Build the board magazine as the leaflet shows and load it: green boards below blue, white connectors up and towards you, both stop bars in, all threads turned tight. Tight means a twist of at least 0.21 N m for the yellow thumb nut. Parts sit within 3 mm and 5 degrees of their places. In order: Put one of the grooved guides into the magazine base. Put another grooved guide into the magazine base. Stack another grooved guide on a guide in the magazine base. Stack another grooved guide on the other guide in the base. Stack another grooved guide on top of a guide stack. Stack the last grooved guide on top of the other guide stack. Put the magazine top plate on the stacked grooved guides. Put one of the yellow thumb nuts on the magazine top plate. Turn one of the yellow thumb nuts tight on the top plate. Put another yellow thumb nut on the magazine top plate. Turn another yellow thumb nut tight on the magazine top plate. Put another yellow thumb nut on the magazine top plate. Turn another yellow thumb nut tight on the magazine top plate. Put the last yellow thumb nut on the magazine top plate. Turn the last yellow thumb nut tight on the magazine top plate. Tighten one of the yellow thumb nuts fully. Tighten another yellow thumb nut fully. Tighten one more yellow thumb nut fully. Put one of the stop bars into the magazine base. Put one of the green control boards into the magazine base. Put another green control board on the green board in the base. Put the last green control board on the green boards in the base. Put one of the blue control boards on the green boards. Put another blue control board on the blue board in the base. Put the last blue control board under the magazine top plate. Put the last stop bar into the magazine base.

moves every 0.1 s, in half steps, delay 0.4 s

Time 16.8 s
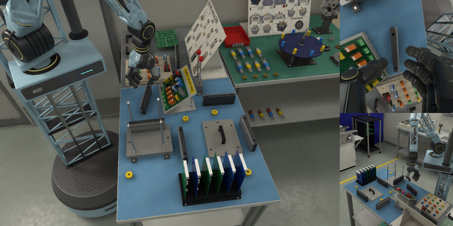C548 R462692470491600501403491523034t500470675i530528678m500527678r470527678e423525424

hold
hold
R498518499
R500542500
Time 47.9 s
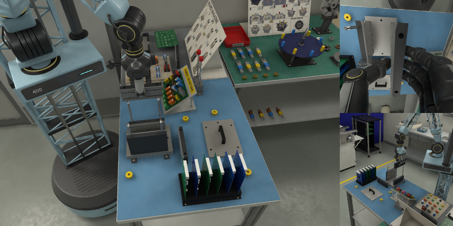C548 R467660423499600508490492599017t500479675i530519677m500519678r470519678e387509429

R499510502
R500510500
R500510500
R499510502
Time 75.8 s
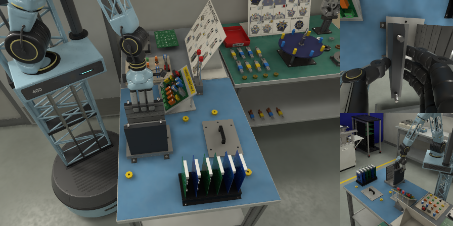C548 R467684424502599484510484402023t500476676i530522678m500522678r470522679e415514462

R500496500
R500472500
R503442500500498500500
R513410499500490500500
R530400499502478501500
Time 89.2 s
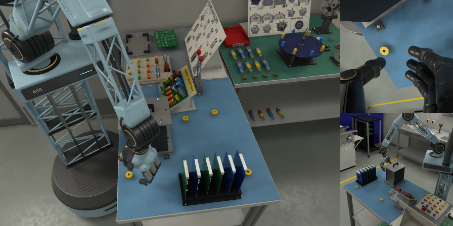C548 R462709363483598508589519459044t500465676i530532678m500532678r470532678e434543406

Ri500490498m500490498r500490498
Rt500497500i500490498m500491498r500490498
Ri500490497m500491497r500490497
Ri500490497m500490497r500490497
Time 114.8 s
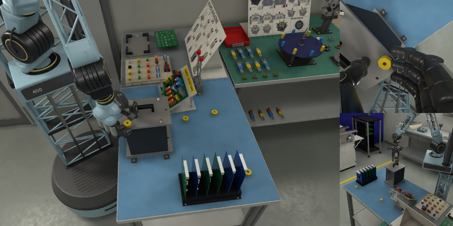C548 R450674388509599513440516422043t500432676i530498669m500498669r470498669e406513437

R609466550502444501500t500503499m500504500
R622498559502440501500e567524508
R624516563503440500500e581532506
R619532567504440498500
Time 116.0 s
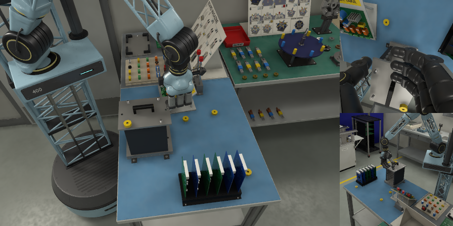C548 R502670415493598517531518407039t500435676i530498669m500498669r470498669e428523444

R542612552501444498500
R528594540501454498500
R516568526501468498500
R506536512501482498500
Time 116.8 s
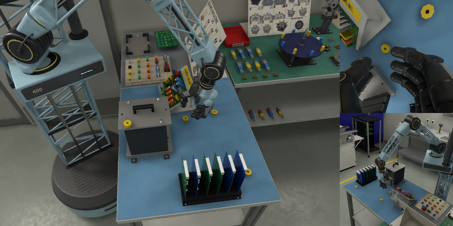C548 R522708435482598510585520451039t500435676i530498669m500498669r470498669e459552446

R489546509
R482566512
R482570512
R480564511
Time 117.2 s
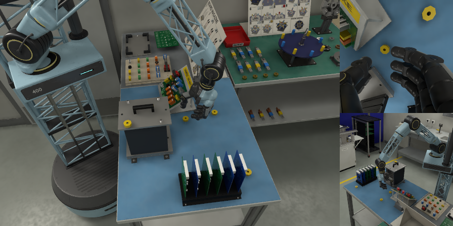C548 R522708435483598510586520452039t500435676i530498669m500498669r470498669e459553446

R484550508
R487534505
R489520505
R493510503
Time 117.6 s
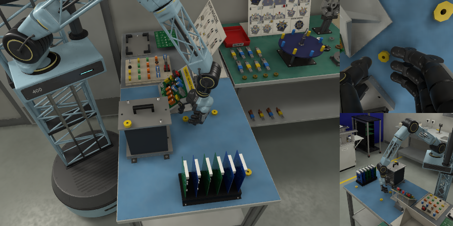C548 R519722438482598510586520452040t500435676i530498669m500498669r470498669e464559445

hold
hold
Rt500509501m500498499r500500501
Ri500501501r500499501
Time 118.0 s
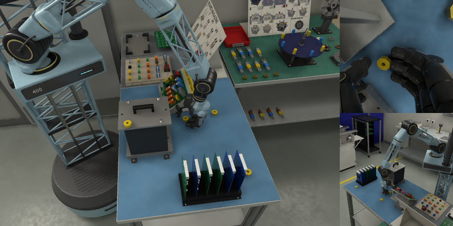C548 R516728439483598510586520452040t500435676i530498669m500498669r470498669e466563445

Rt500509501
Rt500509500r500499500
Rt500509500
Rt500509500
Rt500509499r500501499
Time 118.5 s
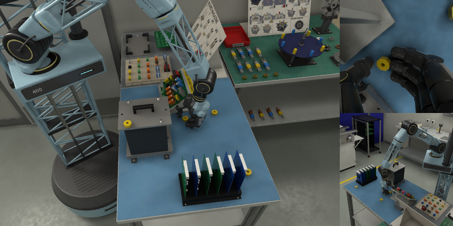C548 R516728439483598510586520452032t500441676i530498669m500497668r470498669e466564445

Rt500509500i500500499m500500499r500502500
Rt500509499
Rt500509499m500498498r500501500
hold
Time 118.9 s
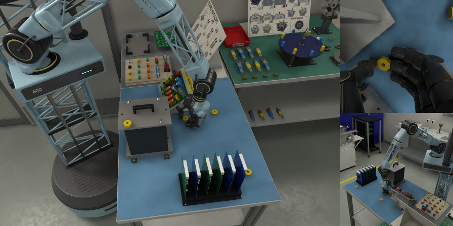C548 R516728439483598510586520452024t500449677i530498669m500497668r470497669e466563445

hold
R503492500
R505480496
R512458494
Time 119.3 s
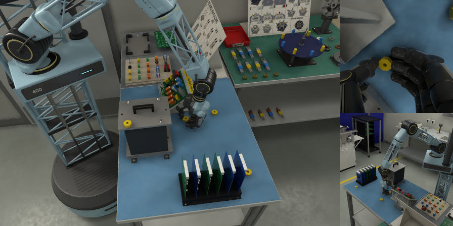C548 R516728439483598510586520452023t500453676i530498668m500499668r470499669e466564445

R516438492
R525408486
R524384483500494500500
R513368482500466500500
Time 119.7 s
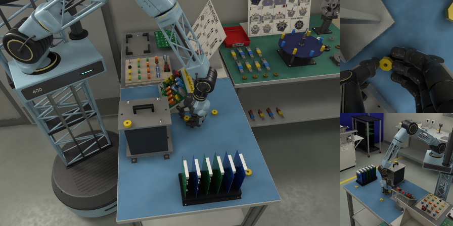C548 R517726438483598510586520452023t500454676i530498668m500500668r470499668e465563445

R492366484500434500500e441424507
R472370485500414500500e429420506
R456374486500406500500
R433388484499406502500
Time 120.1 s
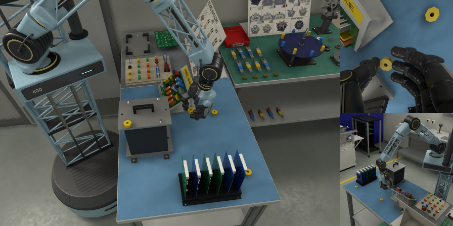C548 R522706436483598509587519455023t500454676i530498668m500500669r470499668e459553445

R413404485499406502500
R390438489499406502500
R378466492499408502500
R391490499498426503500
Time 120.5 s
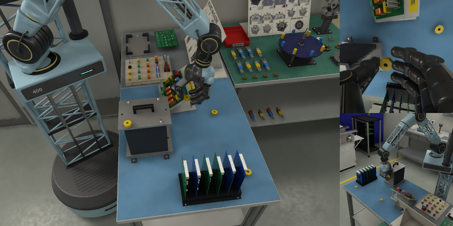C548 R515680432482598498598518513023t500454676i530498668m500500669r470499668e445536446

R419500504500450503500
R458504504500474503500
R483502500
hold
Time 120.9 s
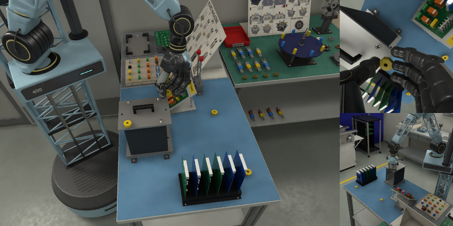C548 R493669430488598487570518569023t500454676i530498668m500500669r470499668e423520446

hold
hold
R500504500
R500508500
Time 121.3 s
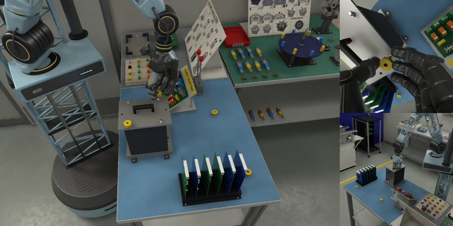C548 R485669431489598485558519580023t500454676i530498668m500500669r470499668e415515446

R500512500
R500512500
R498510499
R498508499
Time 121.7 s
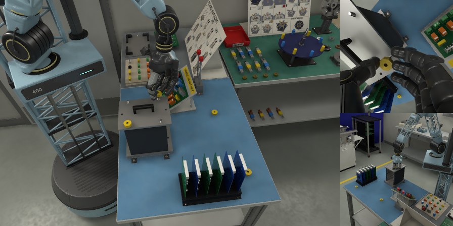C548 R485669431489598485558519579023t500454676i530498668m500500669r470499668e415515446

R500510500
R500510500
R500510500
R499508502
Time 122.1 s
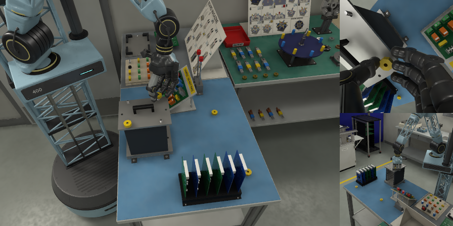C548 R485672431489598485558519579023t500454676i530498668m500500669r470499668e417516446

R499506502
R500502500
R500500500
Rt500507500i500500501m500497500r500499501
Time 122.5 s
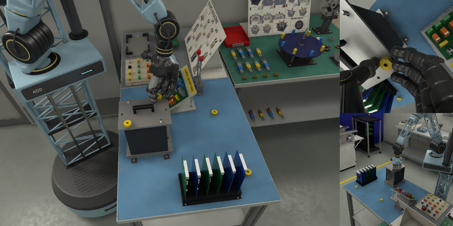C548 R485674431489598485558519579023t500454676i530498668m500500669r470499668e418517446

Rt500508499
Rt500509499r500499500
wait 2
Rt500495500m500497500
Rt500492500
Rt500492500
Rt500492500m500497500
Rt500492500m500497499
Rt500492500
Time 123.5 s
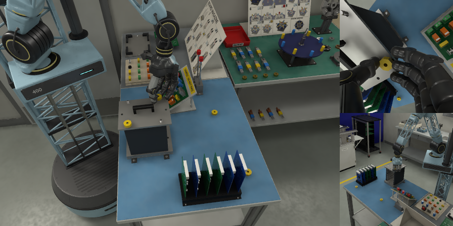C548 R485674431489598485558519579024t500453676i530498669m500500669r470498669e418517446

Rt500492499
Rt500493500m500497499
hold
Rt500496500
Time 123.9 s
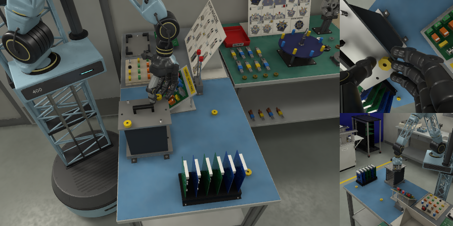C548 R485674431489598485558519579032t500443676i530498669m500499670r470498669e419517446

Rt500497500
hold
R502500497t500499500
R531498498505500496500
R556498500510500493500
R542498510509500494500
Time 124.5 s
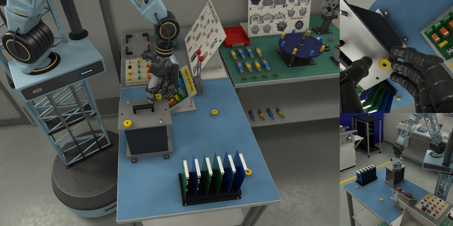C548 R485674431489598485558519579040t500435676i530498669m500499670r470498669e419517446

R505498523t500501500
R472498532
R460498533
R468500539t500505500
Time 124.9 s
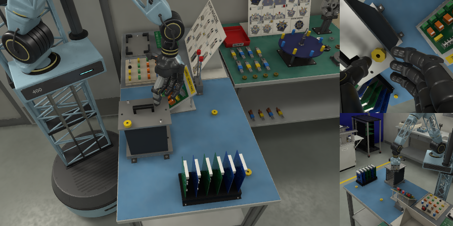C548 R492674431492599489558514580038t500434676i530498669m500496669r470498669e420519444

R488498545t500509500
R509500546t500512500
R528500544t500516501
R554500538t500520502
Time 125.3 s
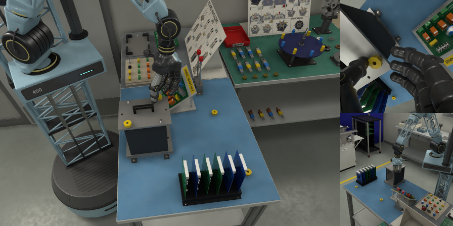C548 R488674436492599490558513580043t500430676i530498669m500496669r470497669e418517445

R571500521t500517502
R561502479t500503501
R536500442t500493500
R494498432t500489499
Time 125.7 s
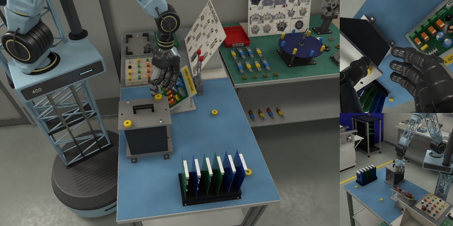C548 R489674445492599490559513579035t500437676i530498669m500496669r470497669e419517448

R460500450t500491499
R447498475t500494499
R448498490t500495499
R450500511t500491499
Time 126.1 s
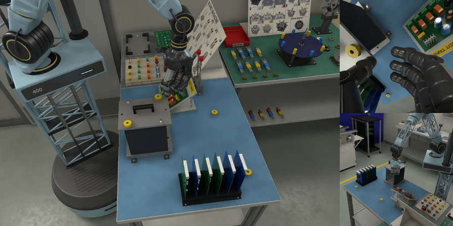C548 R500674440492599490558513580030t500443677i530498669m500496669r470498669e425521446

R458498529t500491499
R481498538
R497502539t500500501
R510502541t500508502
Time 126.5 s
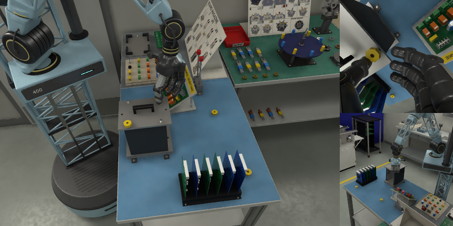C548 R491674434492599490557513581039t500434676i530498669m500496669r470498669e420519443

R522500542t500517503
R548500539t500527502
R573500525t500530501
R568502480t500523499
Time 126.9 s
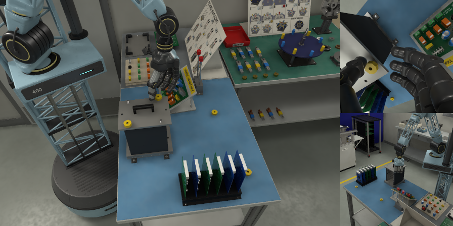C548 R487674441492599489558513580049t500424675i530498669m500496669r470498669e418517446

R539502442t500499499
R493498434t500487500e493498478
R460500450t500484500e472484488
R447498475e465480497
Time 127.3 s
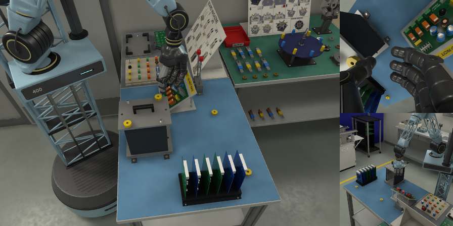C548 R497674447492599489559513580025t500448677i530498669m500496669r470498669e423520448

R450498491t500493499e469482502
R449500510t500486498
R455498529t500483498
R478498538t500487498
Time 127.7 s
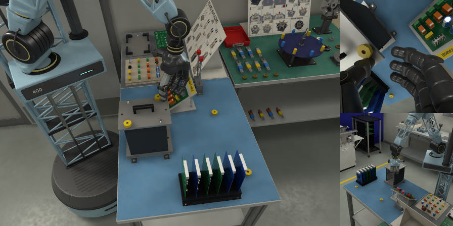C548 R496674435493599490558513580031t500442676i530498669m500496669r470498669e423520444

R496502541t500495500
R508500540t500507501
R521500539t500517502
R546500535t500528502
